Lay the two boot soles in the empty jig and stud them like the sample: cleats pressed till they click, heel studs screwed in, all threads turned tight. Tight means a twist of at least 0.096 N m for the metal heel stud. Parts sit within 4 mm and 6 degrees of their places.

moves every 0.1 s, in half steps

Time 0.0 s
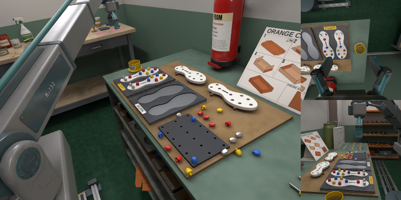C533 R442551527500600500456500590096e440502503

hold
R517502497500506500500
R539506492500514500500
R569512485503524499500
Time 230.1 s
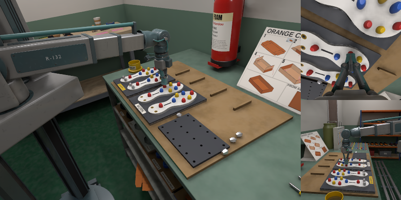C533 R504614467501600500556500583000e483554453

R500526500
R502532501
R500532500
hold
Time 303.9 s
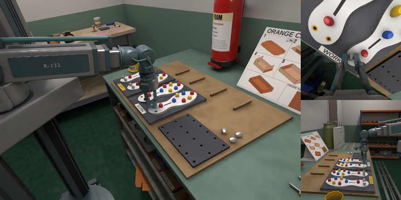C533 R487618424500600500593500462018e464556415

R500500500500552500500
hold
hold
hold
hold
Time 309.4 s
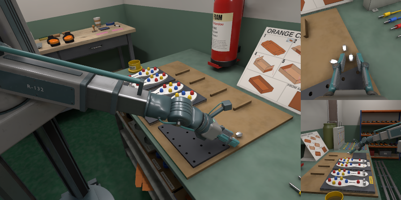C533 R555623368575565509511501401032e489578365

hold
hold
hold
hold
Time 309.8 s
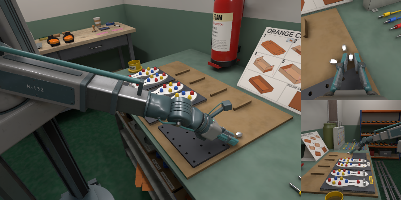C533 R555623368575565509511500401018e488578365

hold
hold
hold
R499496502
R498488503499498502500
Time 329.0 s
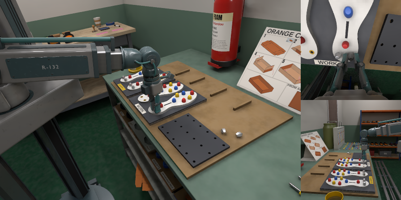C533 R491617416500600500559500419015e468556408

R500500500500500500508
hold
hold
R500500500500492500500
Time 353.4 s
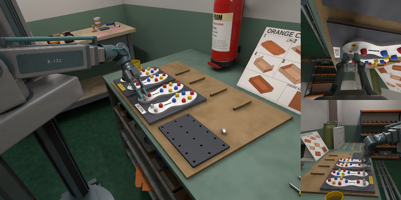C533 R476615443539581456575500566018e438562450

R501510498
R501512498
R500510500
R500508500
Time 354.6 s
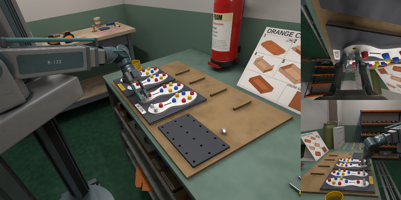C533 R476617443539581456575500566023e438564450

hold
R502502501502500501500
R503498499511500509500
R504496498521500519500
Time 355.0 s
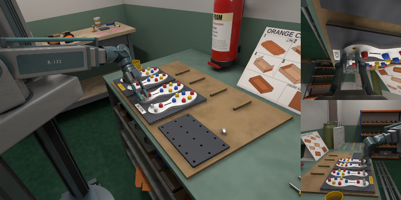C533 R477617443536583458575500566023e439564449

R505494496529500526500
R503494495530500527500
R503496495530500527500
R503498495532500528500
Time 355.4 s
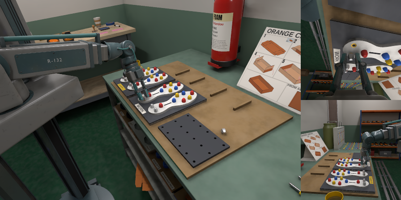C533 R477616442524593472575500566023e445558442

R503500495532500528500
R503502495532500528500
R505504496530500527500
R506504494529492526500
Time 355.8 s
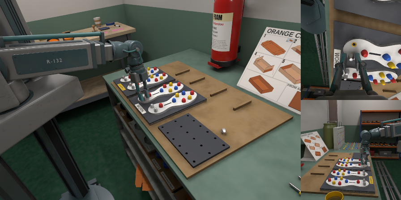C533 R478617441506600493575501566023e453555433

R505502496520458520500
R502500497510418511500
R500500500504390505500
R500500500500378500500
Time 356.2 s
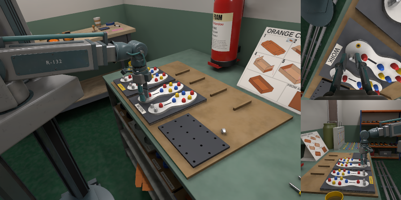C533 R478617441500600500537500593023e457555428

R500500500500376500500
R500500500500374500500
R500500500500374500500
R500500500500374500500
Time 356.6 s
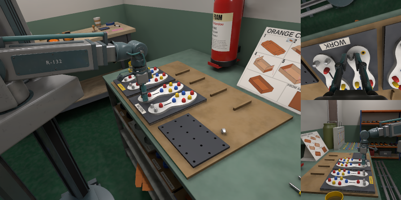C533 R478617441500600500465500594023e457555428

R500500500500374500500
R500500500500374500500
R500500500500374500500
R500500500500374500500
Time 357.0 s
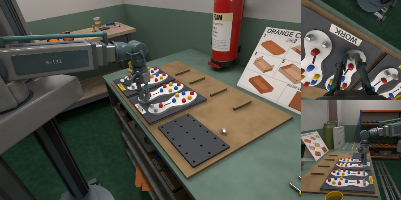C533 R478617441500600500410500545023e457555428

R500500500500374500500
R500500500500380500500
R500500500500416500500
R500500500500456500500
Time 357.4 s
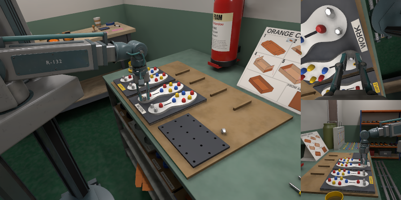C533 R478617441500600500401500484023e457555428

hold
R500500500500496500500
hold
R500500500500500500477
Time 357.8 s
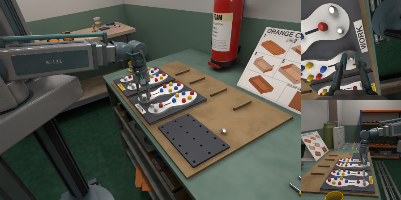C533 R478617441500600500402500480023e457555428

hold
hold
hold
hold
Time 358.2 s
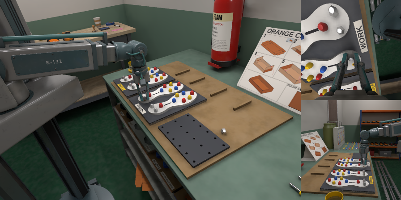C533 R478617441500600500402500481016e457555428

hold
R500500500500502500500
R500502500500516500500
R500502500500536500500
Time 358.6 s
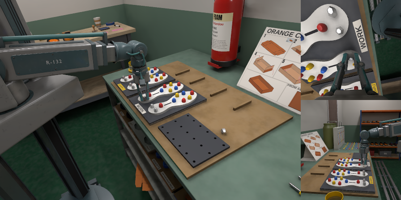C533 R478617441500600500401500485015e457555428

R500502500500572500500
R500502500500602500500
R500502500500624500500
R500502500500632500500
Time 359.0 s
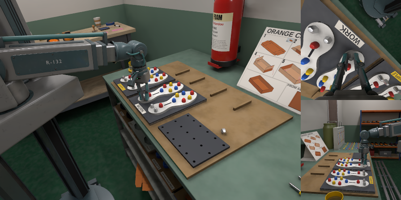C533 R478617441500600500410500543015e457555428

R500502500500634500500
R500502500500634500500
R500502500500634500500
R500502500500634500500
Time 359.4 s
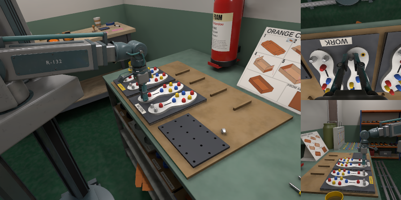C533 R478617441500600500468500595015e457555428

R500502500500634500500
R501502498500634500500
R501502498500634500500
R501502498500634500500
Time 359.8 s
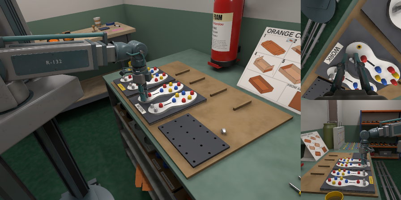C533 R478617441500600500545500589015e457555428

R500502500498634499500
R500502500498634499500
R501502498500634500500
R501502498500634500500
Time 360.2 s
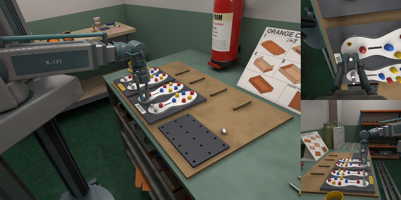C533 R478617441500600500595500531015e457555428

R499502497500634500500
R499502497500634500500
R498502499500634500500
R498502499499626502500
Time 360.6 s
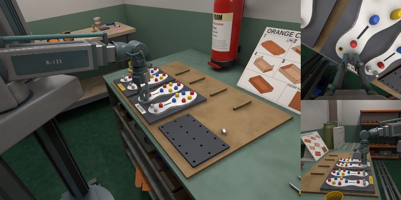C533 R478617441500600500589500454015e457555428

R498502499499590502500
hold
R498502499500516500500
hold
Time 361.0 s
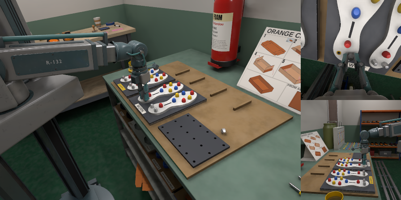C533 R478617441500600500571500430015e457555428

hold
hold
R498502499499500502510
R498502499500500500508
hold
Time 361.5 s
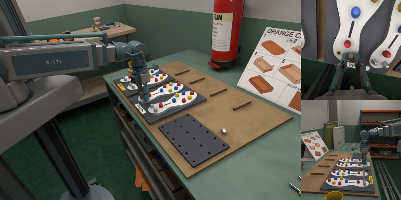C533 R478617441500600500571500429025e457555428

R500500500
R500500500500474500500
R500500500500432500500
R500500500500394500500
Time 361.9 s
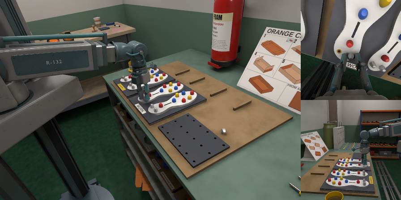C533 R478617441500600500580500440024e457555428

R500500500500374500500
R500500500500366500500
R500500500500364500500
R500500500500364500500
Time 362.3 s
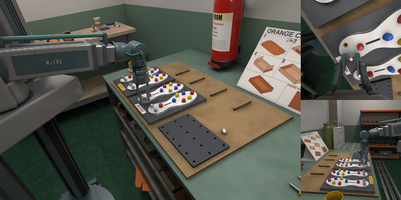C533 R478617441500600500597500522024e457555428

R500500500500364500500
R500500500500364500500
R500500500500364500500
R500500500500364500500
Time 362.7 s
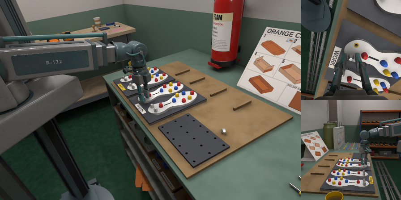C533 R478617441500600500560500580024e457555428

R500500500500364500500
R500500500500364500500
R500500500500364500500
R500500500500364500500
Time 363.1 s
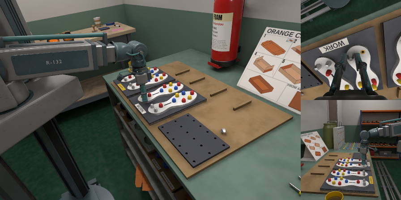C533 R478617441500600500473500596024e457555428

R500500500500364500500
R500500500500364500500
R500500500500364500500
R500500500500364500500
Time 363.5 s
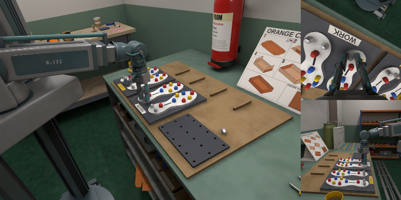C533 R478617441500600500412500548024e457555428

R500500500500364500500
R500500500500366500500
R500500500500366500500
R500500500500364500500
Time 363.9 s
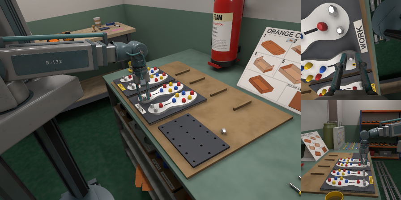C533 R478617441500600500402500480024e457555428

R500500500500364500500
R500500500500364500500
R500500500500364500500
R500500500500388500500
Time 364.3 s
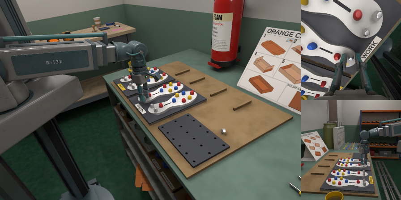C533 R478617441500600500455500411024e457555428

R500500500500430500500
hold
hold
hold
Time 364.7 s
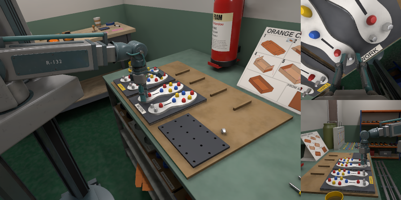C533 R478617441500600500475500403024e457555428

hold
R500500500500500500477
hold
hold
hold
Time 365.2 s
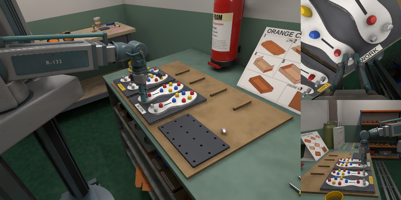C533 R478617441500600500475500403016e457555428

hold
hold
R500500500500510500500
R500502500500526500500
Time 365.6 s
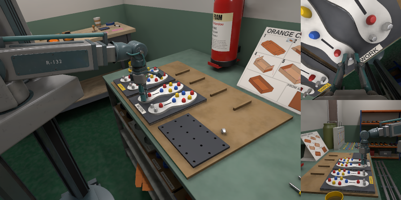C533 R478617441500600500472500404015e457555428

R500502500500556500500
R500502500500592500500
R500502500500620500500
R500502500500634500500
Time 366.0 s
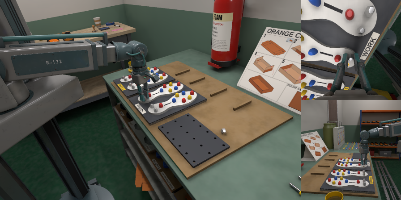C533 R478617441500600500427500432015e457555428

R500502500500640500500
R500502500500642500500
R500502500500642500500
R500502500500642500500
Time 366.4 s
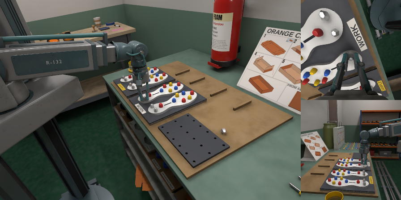C533 R478617441500600500400500508015e457556428

R500502500498642499500
R500502500498642499500
R500502500500640500500
R500502500500640500500
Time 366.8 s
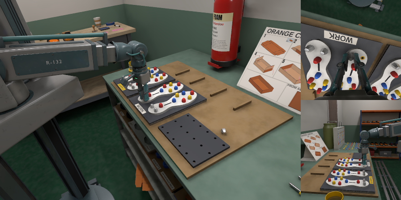C533 R478617441500600500439500580015e457556428

R500502500500640500500
R500502500500642500500
R500500500500642500500
R500500500500642500500
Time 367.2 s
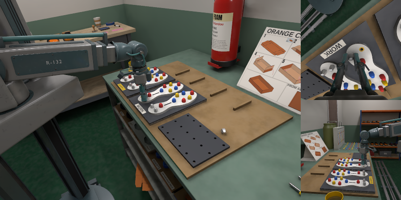C533 R478617441500600500508500600015e457556428

R500500500500642500500
R500500500500642500500
R500500500500640500500
R500500500500640500500
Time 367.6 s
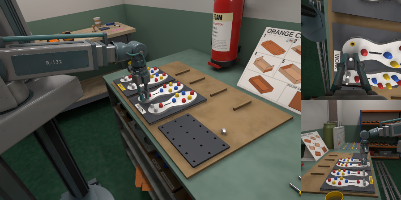C533 R478617441500600500585500552015e457556428

R500500500500640500500
R500500500500642500500
R500500500500642500500
R500500500500642500500
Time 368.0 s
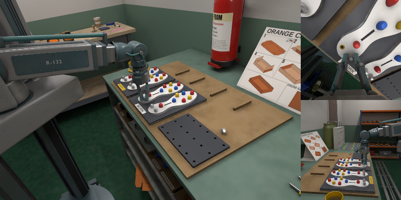C533 R478617441500600500596500471015e457556428

R500500500500616500500
R500500500499572502500
hold
hold
